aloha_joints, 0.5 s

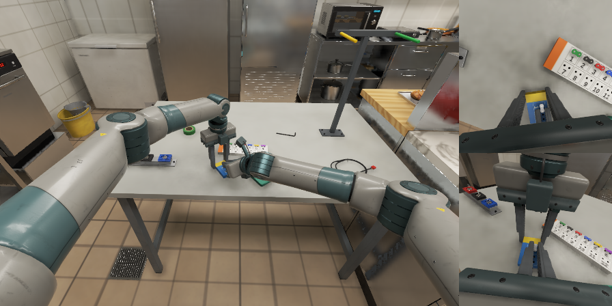R joints 70 13 -90 82 -148 39 -130, 768 137 34, 60 54 -59, 66 -75 0, 10. L joints 82 15 -94 46 89 -80 73, 791 172 15, 0 0 -100, 66 -75 0, 50. Torso joints 674. Camera 138 15 611, 76 13 -63, 17 -98 0
[1.439, 0.259, -1.647, 0.802, 1.556, -1.401, 1.271, 0.39, 1.216, 0.227, -1.578, 1.432, -2.576, 0.675, -2.277, 0.08, 0.674]

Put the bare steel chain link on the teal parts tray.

[1.439, 0.259, -1.648, 0.801, 1.556, -1.401, 1.271, 0.31, 1.241, 0.230, -1.576, 1.448, -2.550, 0.692, -2.279, 0.00, 0.674]
